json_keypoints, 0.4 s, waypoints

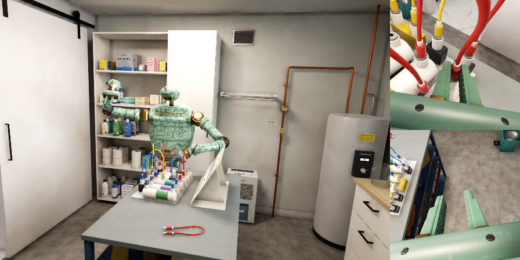R 434 -380 487, 73 13 -67, 24 -97 8, 28. L 496 115 103, 35 -82 -45, -92 -38 -1, 13. Base. Camera 2126 579 642, -97 -17 -17, -18 98 4
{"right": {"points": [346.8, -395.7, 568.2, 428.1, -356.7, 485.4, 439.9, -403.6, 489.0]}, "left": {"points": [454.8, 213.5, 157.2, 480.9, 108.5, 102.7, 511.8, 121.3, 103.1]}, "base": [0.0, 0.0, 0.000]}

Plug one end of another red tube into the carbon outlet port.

{"right": {"points": [346.9, -395.3, 568.2, 428.2, -356.3, 485.4, 440.0, -403.2, 489.1]}, "left": {"points": [456.1, 213.7, 156.8, 475.2, 106.2, 102.0, 517.3, 123.3, 102.0]}}
